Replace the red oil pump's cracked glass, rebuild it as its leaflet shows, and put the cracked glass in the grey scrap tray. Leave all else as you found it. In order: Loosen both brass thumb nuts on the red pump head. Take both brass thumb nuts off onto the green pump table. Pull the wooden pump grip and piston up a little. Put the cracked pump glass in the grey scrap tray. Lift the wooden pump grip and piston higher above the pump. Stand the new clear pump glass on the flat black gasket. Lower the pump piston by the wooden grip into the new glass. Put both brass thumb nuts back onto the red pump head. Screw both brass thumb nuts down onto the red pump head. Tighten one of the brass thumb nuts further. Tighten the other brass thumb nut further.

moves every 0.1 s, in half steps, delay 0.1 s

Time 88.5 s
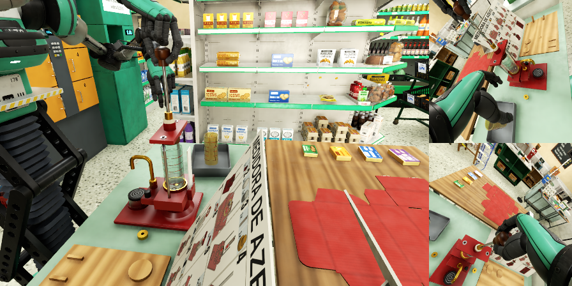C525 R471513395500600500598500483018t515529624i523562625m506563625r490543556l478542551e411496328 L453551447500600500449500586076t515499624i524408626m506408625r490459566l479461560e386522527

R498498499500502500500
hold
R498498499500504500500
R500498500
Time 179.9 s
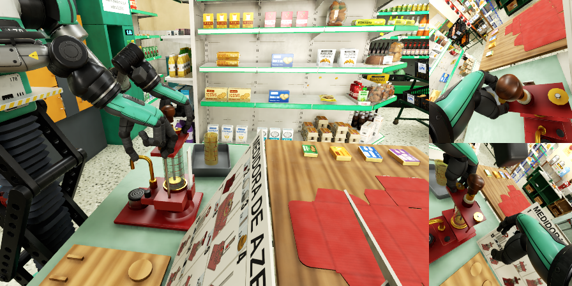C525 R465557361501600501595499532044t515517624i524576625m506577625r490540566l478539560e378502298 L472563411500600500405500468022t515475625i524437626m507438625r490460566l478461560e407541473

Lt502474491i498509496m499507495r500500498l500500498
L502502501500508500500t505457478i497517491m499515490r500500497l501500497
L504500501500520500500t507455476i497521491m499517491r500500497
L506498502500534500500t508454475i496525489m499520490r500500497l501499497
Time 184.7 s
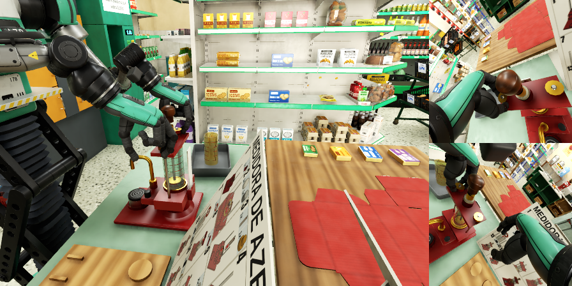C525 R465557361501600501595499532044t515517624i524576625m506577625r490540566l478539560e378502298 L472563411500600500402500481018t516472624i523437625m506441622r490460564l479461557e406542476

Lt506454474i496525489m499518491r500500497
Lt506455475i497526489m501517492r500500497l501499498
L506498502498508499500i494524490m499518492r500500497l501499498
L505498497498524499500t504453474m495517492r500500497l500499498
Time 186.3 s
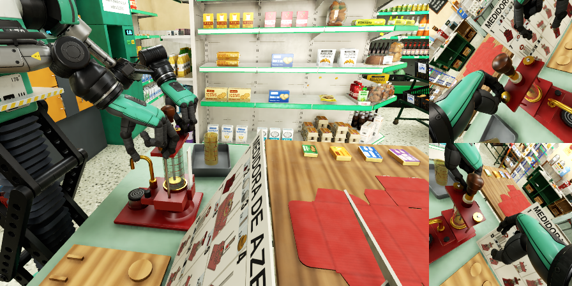C525 R466557361500600501595500531044t515517624i524576625m506577625r490540566l478539560e378502298 L475564410500600500420500560000t513443612i522445623m506440625r490457556l478458551e409535494

L489496503500502500500t507487493i498519492m499523488
R494496504498500499500 Lt504492497i497518492m501515492
Lt504497500i499517493m501509496
Lt501521511i503500501m502494504r500502507l501502506
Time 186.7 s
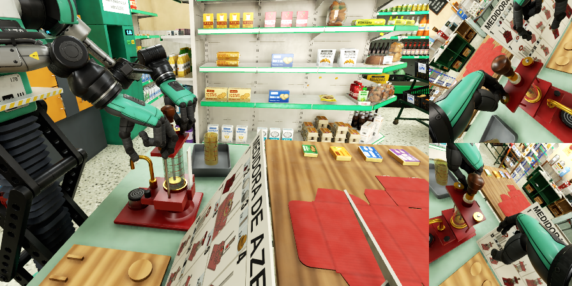C525 R466557361500600500595500532044t515517624i524576625m506577625r490540566l478539560e378502298 L474563411500600500420501560000t514440613i522442625m504449622r490457556l478458551e409535494

L491494501t501530511i503493500m502488503
L489484501i501493500m501488502
L489474501t499535511m501490501
L489476501t499535509i499498500r500500502l500500502
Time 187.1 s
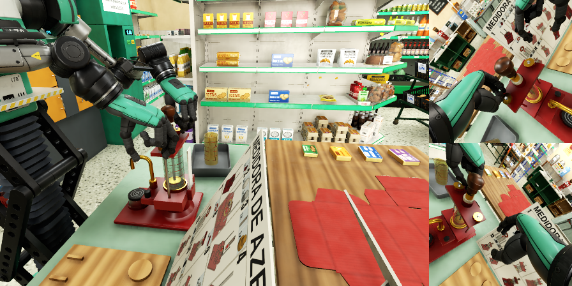C525 R466557361500600500595500532044t515517624i524576625m506577625r490540566l478539560e378502298 L474560411500600500420501560008t515460621i524436625m506437625r490459563l479460557e409535494

L494484500502492501500t501528504i500497500m500496500r500500502
L500490500500474500500t500514500i500492500m500491500r500500502
L500498500500452500500t500505499i500489500m500488500l500500501
L498502499500430500500t500499499r500501501e499516460
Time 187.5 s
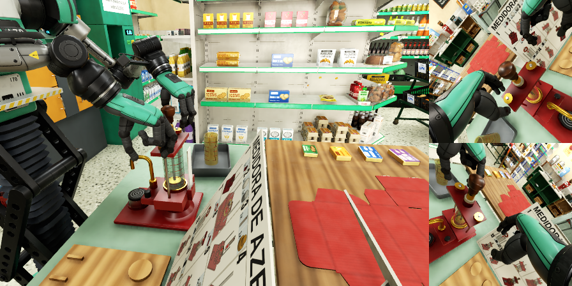C525 R466557361500600500595500532044t515517624i524576625m506577625r490540566l478539560e378502298 L473558411500600500411500545042t515485625i524428625m506428625r490459565l479460559e409536491

L496500499500414500500t500498500l500501501
L496498499500408500500t500498500m500499500r500501501
L496502499502418501500
L498508499502434501500
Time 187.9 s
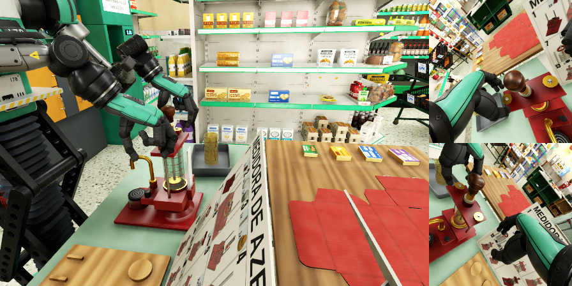C525 R465557361500600500595500532044t515517624i524576625m506577625r490540566l478539560e378502298 L473558411500600499401500487044t515483624i524424625m506424625r490460566l478461560e409539478

L500518500502458501500
L500526500503480499500
L499524502t500494500i500505500m500505500
L499512502500500500500t500489500i500511500m500511500
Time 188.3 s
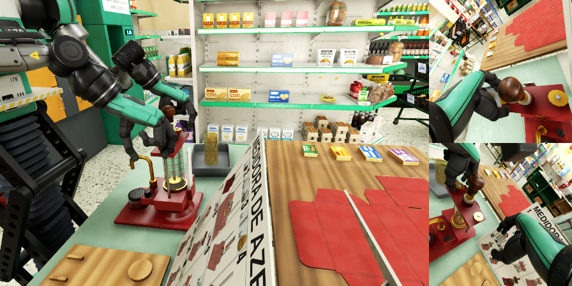C525 R466557361500600500595500532044t515517624i524576625m506577625r490540566l478539560e378502298 L473563411500600501405500468042t515482624i524425625m506425625r490460566l478461560e408541473

Lt500488500i500511500m500512500
Lt500489500i500512500m500512500
L500500500t500496499i500501500m500501499
Lt502481494i499506498m500505497r500499498l501499498
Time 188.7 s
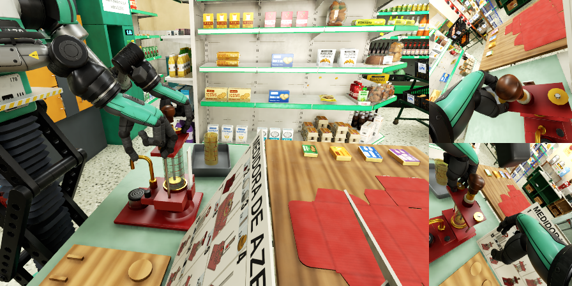C525 R465557361500600500595500532044t515517624i524576625m506577625r490540566l478539560e378502298 L472563411500600500405500468021t515474625i524437626m506438625r490460566l478461560e408541474

Lt504464484i497514494m499512493r500500497
Lt506454474i497521490m499519489l501500497
Lt507456475m499515491r500500497l501500497
Lt507454474i497525489m499518491r500500497
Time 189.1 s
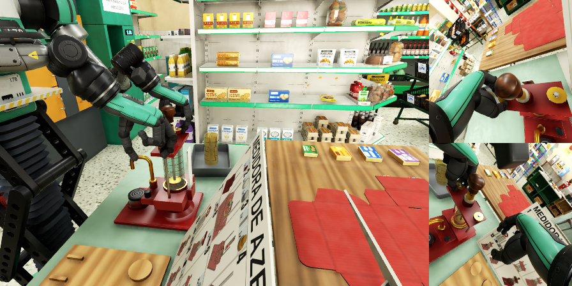C525 R465557361500600500595500532044t515517624i524576625m506577625r490540566l478539560e378502298 L472563411500600500405500468016t515470623i524437624m506441622r490460563l479461557e407541474

L506498502501508498500r500500497l500500498
L506498502501522498500r500500497l500500498
L506498500500534500500t507453473l500500498
L506498500500544500500m497517492r500499497l500499498e502492545
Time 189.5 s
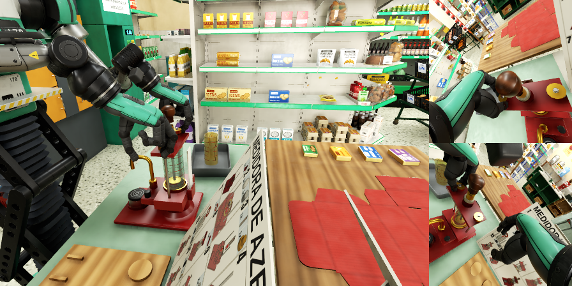C525 R465557361500600500595500532044t515517624i524576625m506577625r490540566l478539560e378502298 L472563411500600501402500481016t517472624i519438624m507442622r490460559l479461554e407541477

L506498500498550499500
L507498498498552499500
L507498498500552500500t500453473i503526489m499513493r500499498l500499498
L507498498501552498500
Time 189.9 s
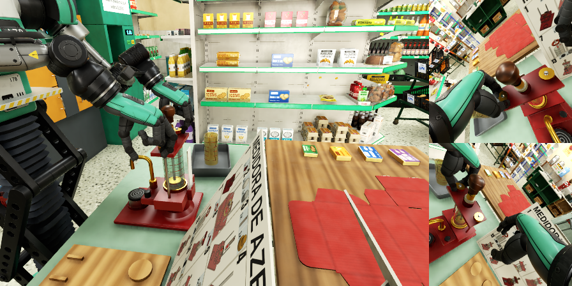C525 R465557361501600500595500532044t515517624i524576625m506577625r490540566l478539560e378502298 L472563411499600501401499516014t523470624i516437624m505446622r490459557l479459552e408539486

L507498498499552497500t496453473i503527487m501510494
L508498496498552499500t494454474i503529487m502507496r499498499l500499500
L508498494498550499500t490455474m501505497l500499500
L506498494498544499500
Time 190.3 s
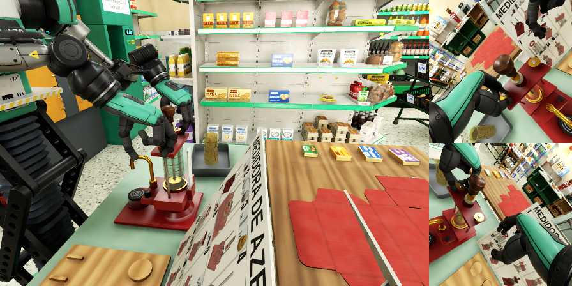C525 R465557362500600500595500532044t515517624i524576625m506577625r490540566l478539560e378502298 L473563412500600501413500549010t529469623i523436625m505451620r490457556l478458551e408536493

L506498496498530499500t485456475i497527488m501501499
L506498496500516500500t484458476i497525489m501499500
Lt483459477i498524490
Lt483460478i498526489m501498501
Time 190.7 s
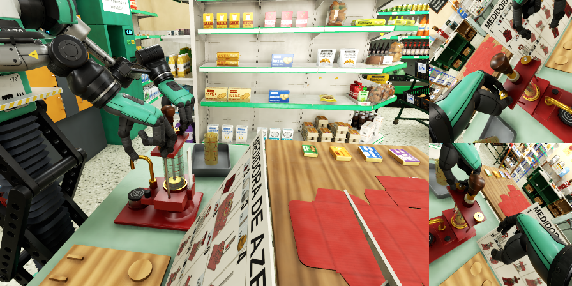C525 R465557361501600500595500532044t515517624i524576625m506577625r490540566l478539560e378502298 L473563412500600500420500560009t530467623i520435625m505452619r490457556l478458551e409534495

Li499528488
Lt494478491i498515495m500499500
Lt499500500i499500500m499500500
Lt499501500i498499500m500499500
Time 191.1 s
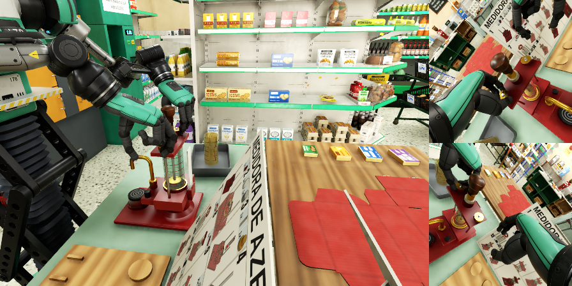C525 R465557361500600500595500532044t515517624i524576625m506577625r490540566l478539560e378502298 L473563412500600500420500560009t532468623i522435625m505452619r490457556l478458551e409534495

Lt498501500i499498500m500497500
Lt498500500i499497500m500496501
Lt498501499i499495500m500495501
Lt492508501i500489501m500481505r500502504l501502502
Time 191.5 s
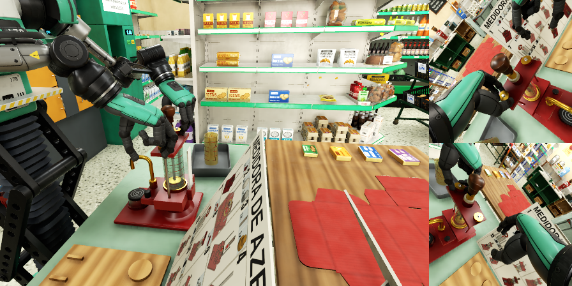C525 R466557361500600500595500532044t515517624i524576625m506577625r490540566l478539560e378502298 L473563411500600500420500560014t533472623i521433625m505451619r490457556l478458551e409534495

Lt489513501i502485500m501471506r500501504l500501503
Lt487512501i503489500m502469505r500502507l501502505
Lt488505501i502498500m501488502r500500504l500501503
Lt493499501i501504500m501500501r500500504
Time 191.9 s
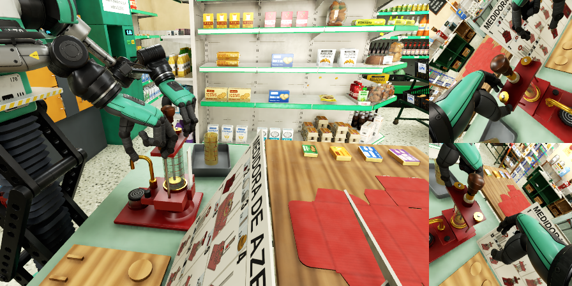C525 R466557361500600500595500532044t515517624i524576625m506577625r490540566l478539560e378502298 L474563411500600500421500561049t519484624i523420625m506420625r490459562l478460556e409534495

Li500506500m500505500r500500502l500500502
Lr500500502
Lr500500502
L500500500500490500500l500500502
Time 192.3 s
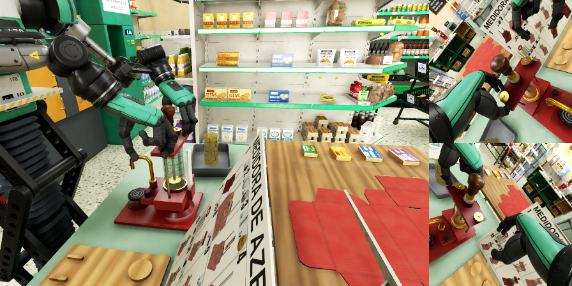C525 R466557361500600500595500532044t515517624i524576625m506577625r490540566l478539560e378502298 L473563411500600500421500561041t515481625i523425625m506425625r490459565l478460557e409534495

L498500499500470500500r500501501
L496500499500448500500r500501501l501500501
L496500499500428500500t500499499e495520456
L496500499500416500500l501501501
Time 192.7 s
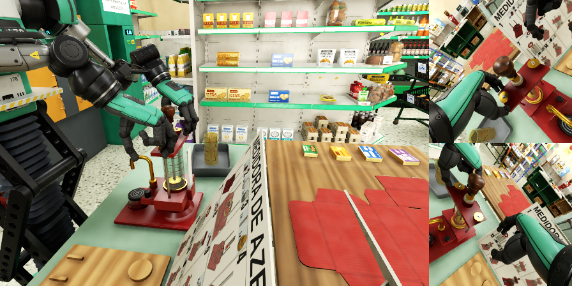C525 R466557361500600500595500532044t515517624i524576625m506577625r490540566l478539560e378502298 L473563411500600500405500531041t515481625i523425625m506425625r490460566l479460559e408537490

L498500499500410500500
L496500499500418500500
L498500499503436499500
L497500501503458499500t500496501i501506500m500505501
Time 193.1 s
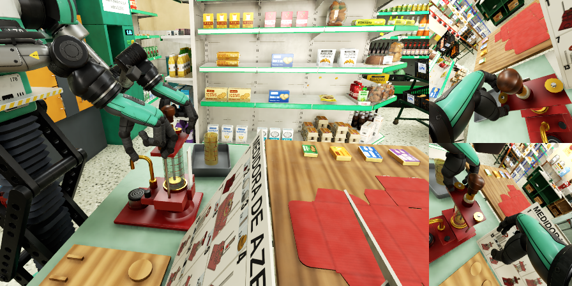C525 R466557361500600500595500532044t515517624i524576625m506577625r490540566l478539560e378502298 L473563411500600499403500476040t515480624i523425625m506425625r490460566l479461560e407541476

Lt500490501i501500500m500510501
Lt500489500i500499500m500512500
L500500500t500487500m500513500
Lt501490497i499507499m500503498r500500499l500500499
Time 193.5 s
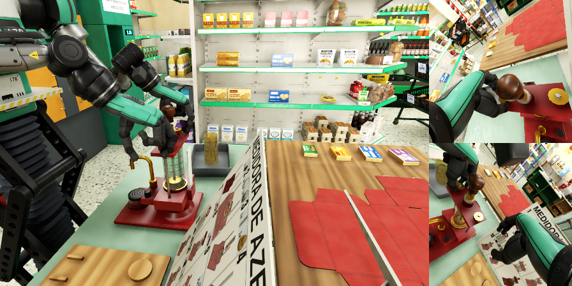C525 R465557361500600500595500532044t515517624i524576625m506577625r490540566l478539560e378502298 L472563411500600500405500468027t515474625i524426625m506438626r490460566l479461560e407541474

Lt503472489i499517496m499509494r500500497l500500498
Lt506457477i498525493m499516490l501500497
Lt507454474i498521492m499518490r500500497
Lt507454474i497521492m499520490r500500497l501499497
